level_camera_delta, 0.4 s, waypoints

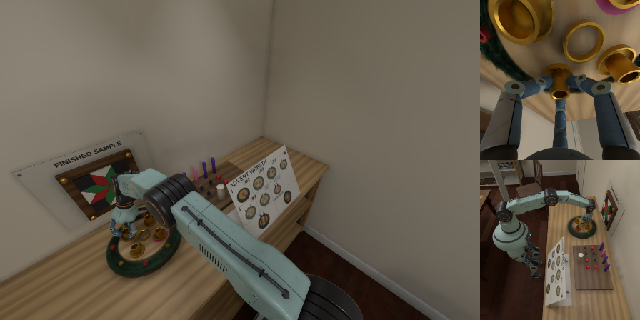R -482 709 435, -23 95 -21, 0 -21 -98, 26, tips 0 -22 146, 17 10 146, -18 11 146. Base. Camera 782, 0 60 80, 100 0 0

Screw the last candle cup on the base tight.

R500500500478592480483t500508497i490494496m509493495 B500500500
